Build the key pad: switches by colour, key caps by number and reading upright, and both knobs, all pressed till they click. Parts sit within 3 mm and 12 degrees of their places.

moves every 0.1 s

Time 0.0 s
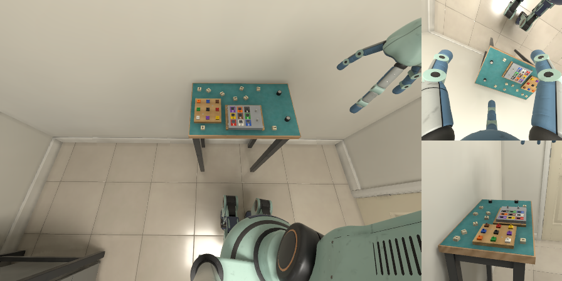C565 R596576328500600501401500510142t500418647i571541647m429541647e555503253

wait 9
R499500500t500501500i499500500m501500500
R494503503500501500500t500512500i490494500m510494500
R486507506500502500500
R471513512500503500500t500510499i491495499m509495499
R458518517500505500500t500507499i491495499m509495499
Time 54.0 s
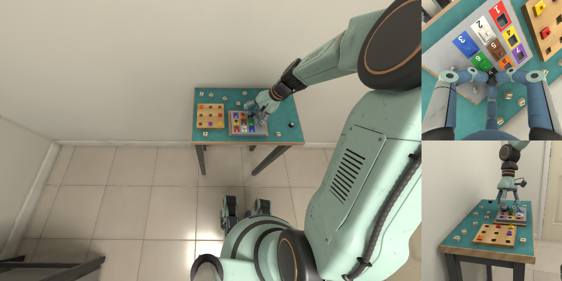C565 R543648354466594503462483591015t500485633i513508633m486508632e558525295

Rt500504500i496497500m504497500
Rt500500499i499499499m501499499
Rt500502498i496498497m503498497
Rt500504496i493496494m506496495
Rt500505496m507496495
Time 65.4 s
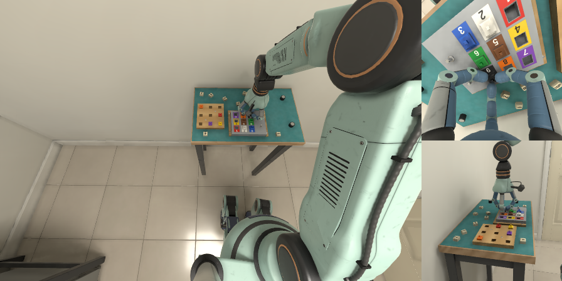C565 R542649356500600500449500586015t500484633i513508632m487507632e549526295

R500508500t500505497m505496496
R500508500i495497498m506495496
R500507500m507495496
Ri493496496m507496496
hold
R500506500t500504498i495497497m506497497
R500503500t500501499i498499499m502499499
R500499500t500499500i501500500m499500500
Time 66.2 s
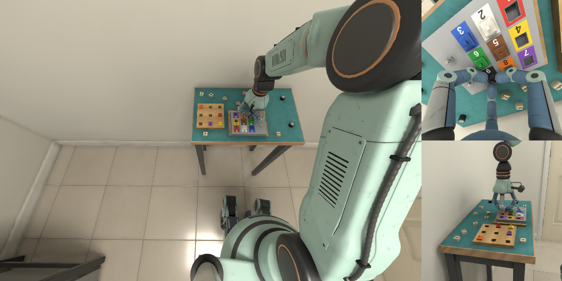C565 R542649356500600500449500586015t500484631i513508631m487508631e549526296

Rt500497500i503502500m497502500
R500497500t500496500
R500491500t500497501i504502501m496502501
R499485500t500498501m497502501
R492489500i502501501
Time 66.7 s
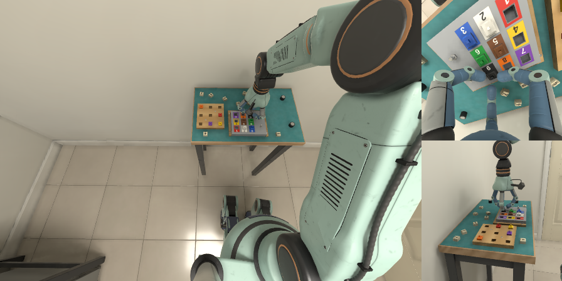C565 R542646356500600500449500586024t500480632i517510632m483510632e549524293

R481496500
R463500501
R448500501t500499500
R441500500
R443501500500501500500
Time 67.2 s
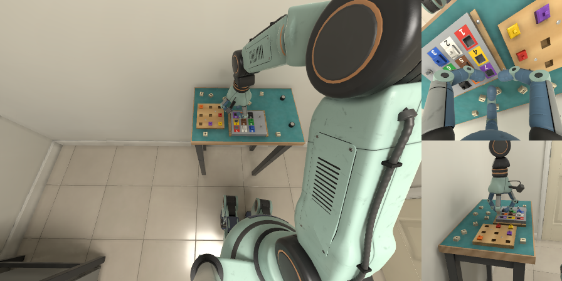C565 R521644356500600500449500586026t500479632i518510632m482510632e540525294

R457504500
R473507500
R488506501
R497504500
R500502500
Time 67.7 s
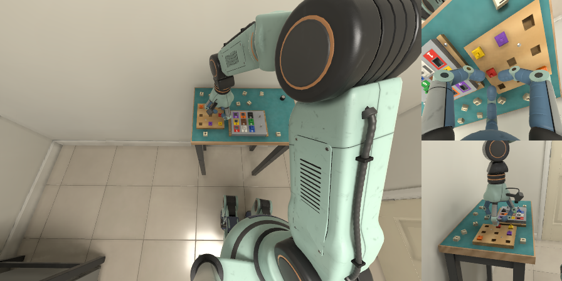C565 R508647356500600500450500586026t500478632i518510632m482510632e534528296

hold
hold
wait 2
R500503500
R500507500
R501509500500501500500
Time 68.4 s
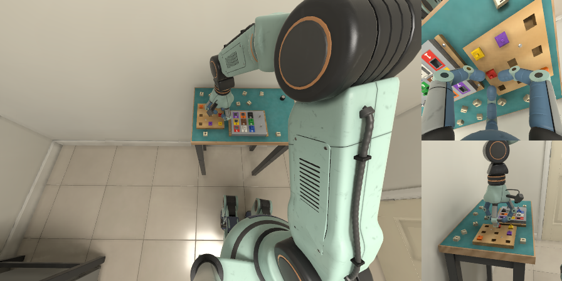C565 R508648356500600500450500586026t500478632i518510632m482510632e534529297

R501509500t500505500i496498500m504498500
R500507499
R500504500i496498500m504498500
R500502500t500504500i496498500m504498500
Rt500499500i496498500m504498500
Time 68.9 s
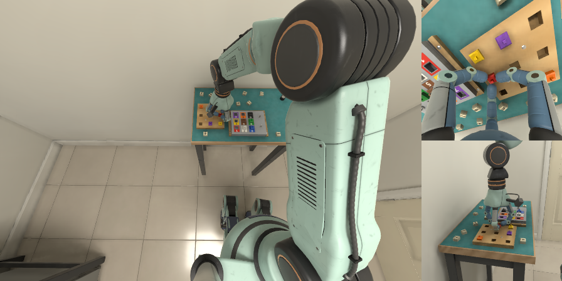C565 R508651356500600500451500587017t500483632i514508632m486508632e533530298

Ri501500500m501499500
Rt500501499i498498498m502498498
Rt500503499i496498497m503498497
hold
R500499500t500503499
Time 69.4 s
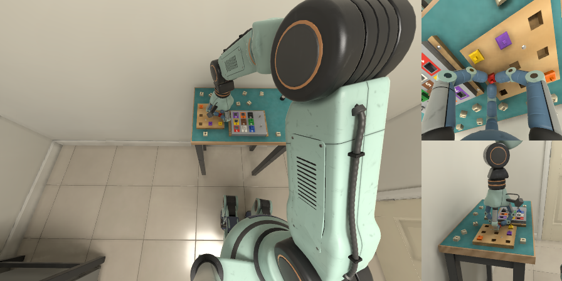C565 R508651356500600500451500587015t500483632i513508632m487508632e533530298

R500494500m504497498
R503488497i496497498
R517480483t500503498m504497497
R532475468
R540486461500499500500
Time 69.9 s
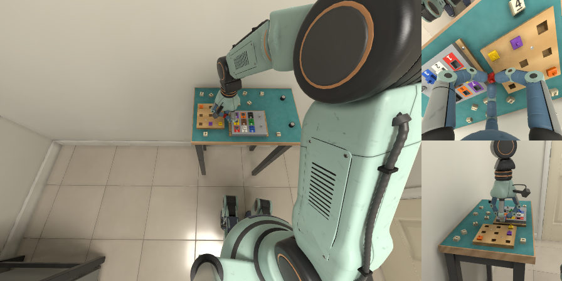C565 R515644349500600500451500587015t500483632i513507632m487508632e538522290

R538502462t500504497i495497496m505496496
R523509477t500505497m506496496
R508508492i495497497m505496496
R501506499t500504498i496497498m504497497
R500504500i497497498
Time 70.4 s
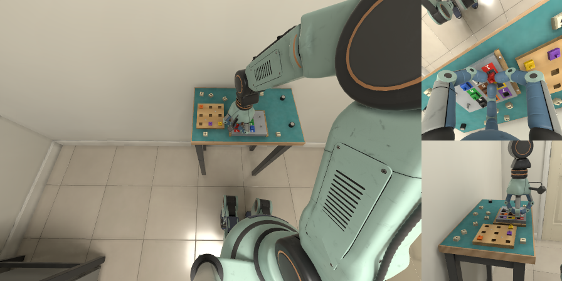C565 R526646338500600500450500586015t500483632i513507632m487507632e543518285

hold
hold
hold
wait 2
R500501500499500501500
R500502501498500501500
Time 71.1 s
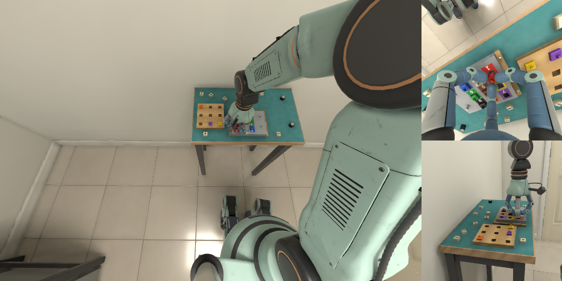C565 R526647338500600499450500586015t500483632i513507632m487507632e543518286

R500503501
R500505500
R500506500
R500507500
R500507500
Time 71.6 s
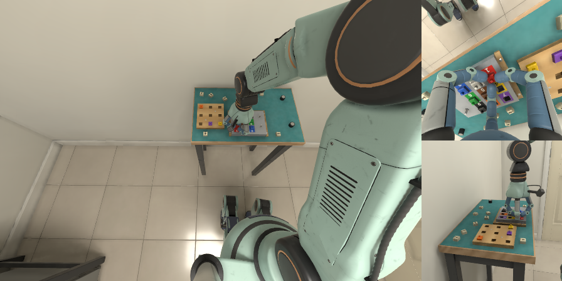C565 R526649339499600498450501586015t500483632i513507632m487507632e542520288

R500508500
R500507500t500505498i496497498m505496497
R500507500t500505498i495496498m506495497
Ri493497496m507496496
hold
R500506500t500504499i495497498m505497498
R500502500t500501500i498499500m502499500
R500499500t500499500i501500500m499500500
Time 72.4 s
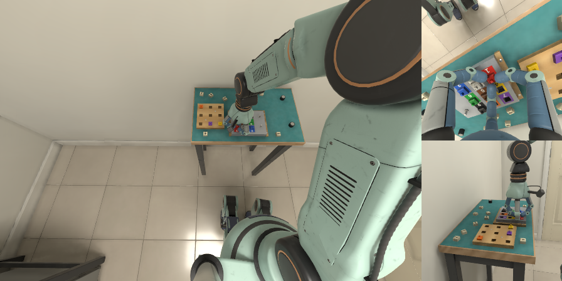C565 R526649338499600498450501586015t500483632i513507632m487507632e542520288

R500499500t500497500i503502500m497502500
R500498500t500496500
R500492500t500498500i504503500m496503500
R499487501t500499501i503502501m497502501
R495489504i503502501
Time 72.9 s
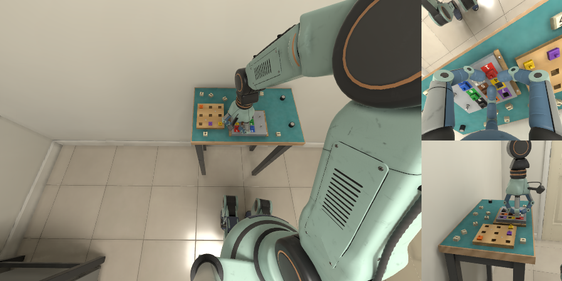C565 R525645339499600498450501586024t500479632i517510632m483510632e543518286

R488493508
R477497517
R467500524
R461501529501500500500
R459500530
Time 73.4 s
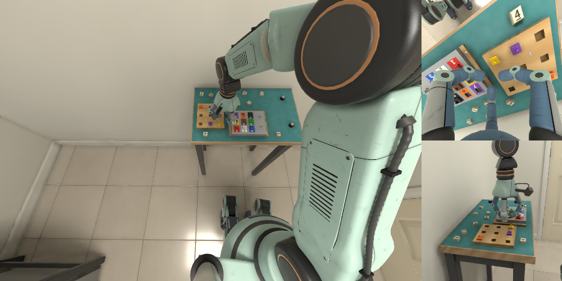C565 R510644350500600499450501586026t500479632i518511632m482510632e537523291

R459500530
R460501529501500500500
R461501528
R464501527
R474504520
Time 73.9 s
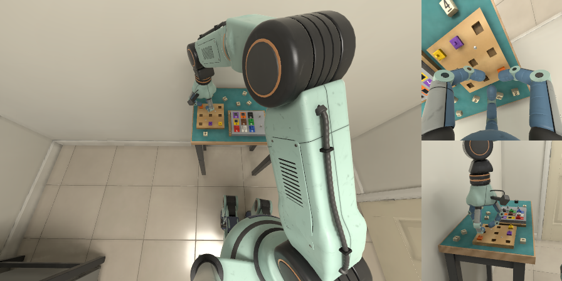C565 R489645365500600499450501587026t500479632i518511632m482510632e525536300

R484507512
R493506505
R498504502
R500502500501500500500
hold
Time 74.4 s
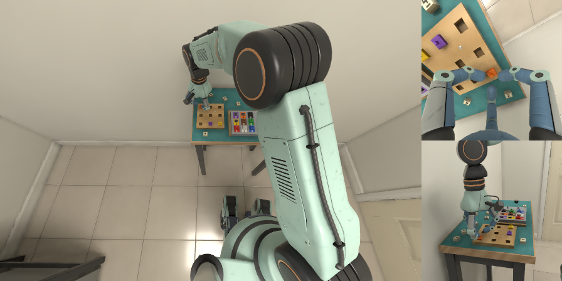C565 R486647367500600500450500586026t500479632i518511632m482510632e522541303

hold
hold
hold
R500504500
R500507500
R500509500
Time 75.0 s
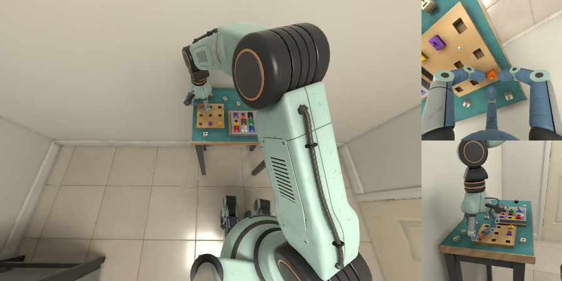C565 R486649367500600500450500586026t500479632i518511632m482510632e522541303

R500509500t500506500i496498500m504498500
R500507500
R500504500i496498500m504498500
Rt500504500i496498500m504497500
Rt500499500i496498500m504497500
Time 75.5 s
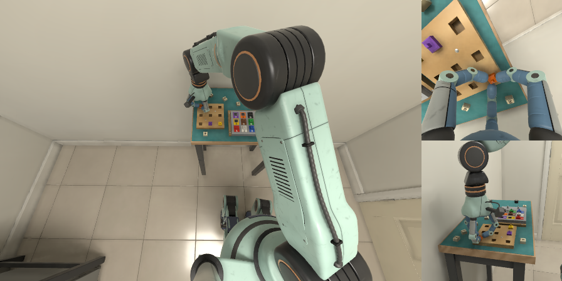C565 R486651367500600500450500587016t500485633i514508632m486508633e522542304

Rt500498500i496498500m499500500
Rt500500499i499499499m502499498
Rt500503499i497498498m504498497
Rt500504498i497498497m506497497
R500500500t500504498
R500495500t500505498i496498497m506496496
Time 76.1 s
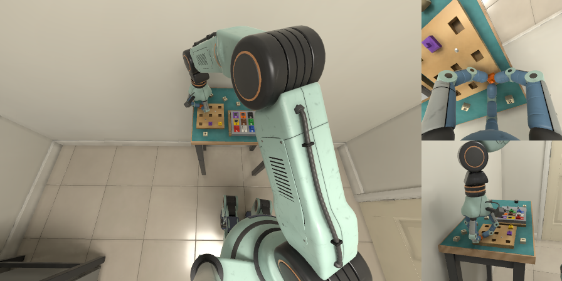C565 R486651367500600500450500587015t500484632i512507632m486508633e522542304

R501488500t500505497i495497497m507495496
R507479498t500506497m507495495
R514475497
R528483494
R540494490
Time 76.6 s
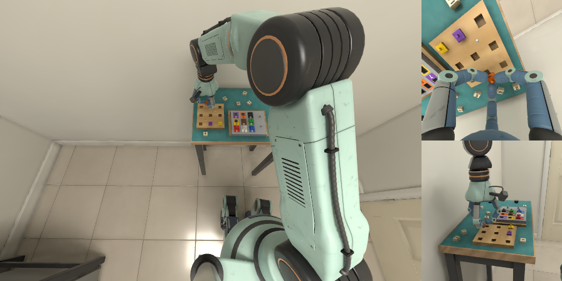C565 R495642365500600500450500587015t500484633i512507632m487508633e527535300

R547499488
R549500488
R549500488
R548500488
R548504488
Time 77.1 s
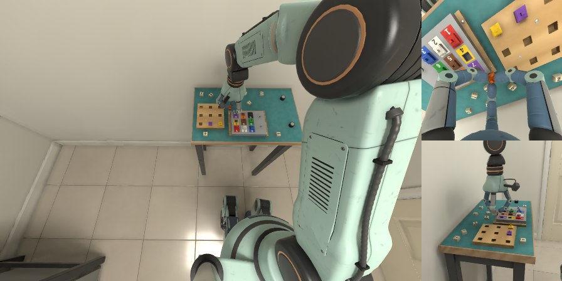C565 R521642359500600500450500587015t500484633i512507632m487508633e539526295

R545508489500500500500
R533509492
R520508495
R509506498
R502504500
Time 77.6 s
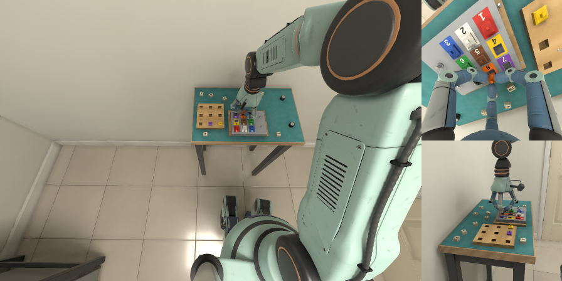C565 R534646356499600500450499586015t500484633i512507632m487508633e546524294

R500502500
hold
Rt500506496i494497497m507494495
hold
hold
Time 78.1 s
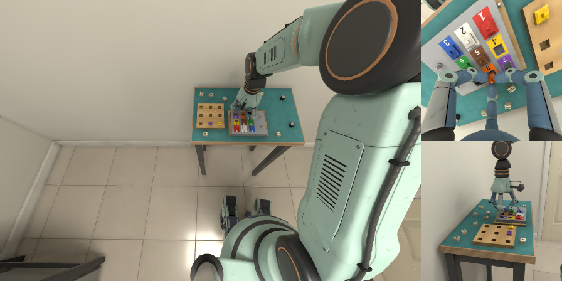C565 R534646356500600500450500586015t500484633i512507632m486508633e545525294

R500501500499501499500
R500502500498501498500
R499504500
R499505500
R500506500
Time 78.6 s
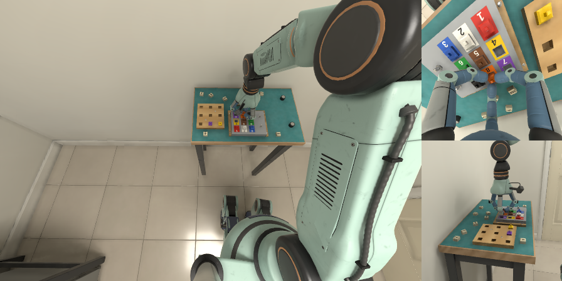C565 R534648356501600498451502587015t500484633i512507632m486508633e545526295

R500507500
R500507500
R500509500
hold
Rt500506497i494497496m508495495
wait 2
R501503500t500503499i497498499m504498498
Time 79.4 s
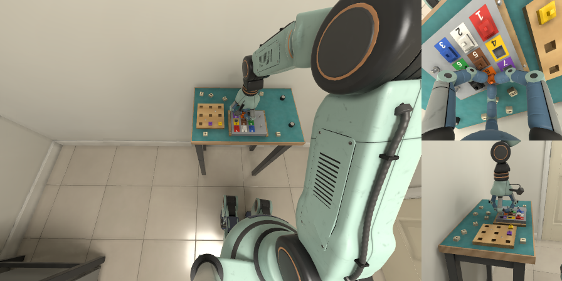C565 R534649356502600499451502587015t500483632i512507631m486508632e545527297

R501500500t500500501i500500501m500500501
R500499500t500498500i502501500m498501500
R500498500t500495500i504502500m496502500
R500493500t500496500
R499488500i504502500m497502500
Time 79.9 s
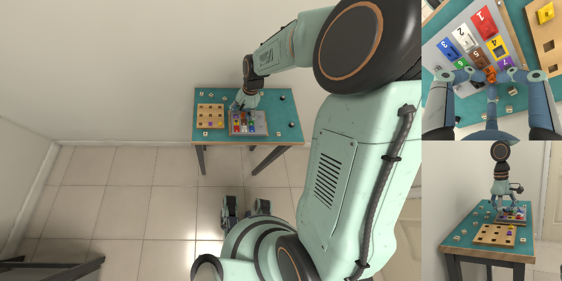C565 R534648356501600498451502587022t500480632i515509631m483510632e545526295

R494489498i503502501
R486493496
R472497492
R460499488500500501500
R453500486501500501500
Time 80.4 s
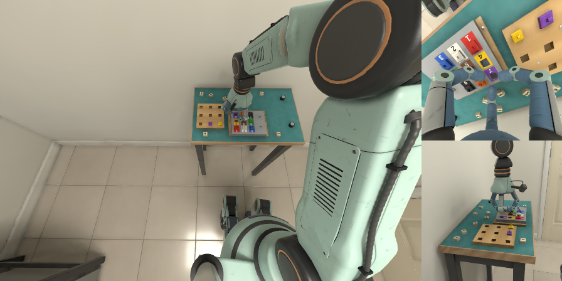C565 R523644352501600499450502587026t500479632i518510632m482511632e541524292

R452500485
R453500486
R455501487500499501500
R467504490
R480508494
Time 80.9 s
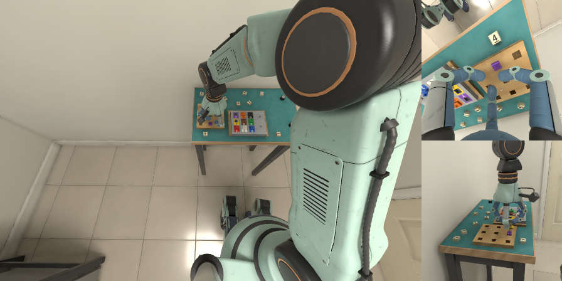C565 R500645345501600500450501587026t500479632i518510632m482511632e531524290

R491507498
R497504500
hold
hold
hold
hold
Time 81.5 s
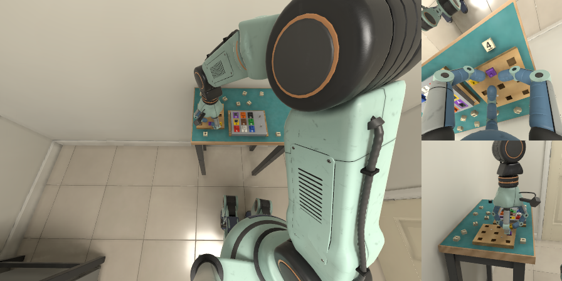C565 R497647344500600500450500586026t500479632i518510632m482511632e529525291

hold
R501504499
R501507498
R501509499
R500509500t500505501i496498501m504498501
R500506500
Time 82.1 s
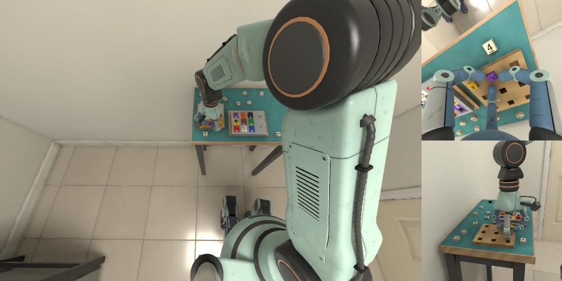C565 R497651344500600499450500586024t500480632i518510632m482510632e529527293

R500503500t500505500i496498500m504497500
R500502500t500505500i495497500m505497500
Rt500499500i495497500m505497500
Rt500500499i499499499m501499499
Rt500502497i496498496m504498496
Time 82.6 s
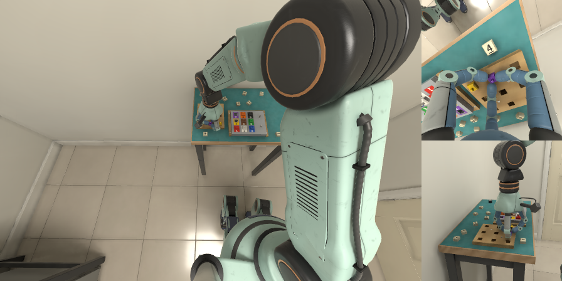C565 R497651344500600500450500586016t500483633i514507634m487508634e529527293

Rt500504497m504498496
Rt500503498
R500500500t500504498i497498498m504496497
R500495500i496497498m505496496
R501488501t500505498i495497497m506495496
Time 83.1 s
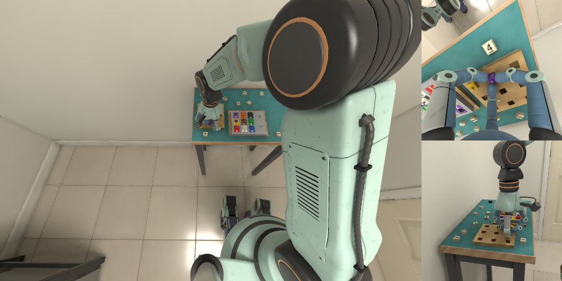C565 R497650344500600499450500586015t500484632i513508632m487508632e529527292

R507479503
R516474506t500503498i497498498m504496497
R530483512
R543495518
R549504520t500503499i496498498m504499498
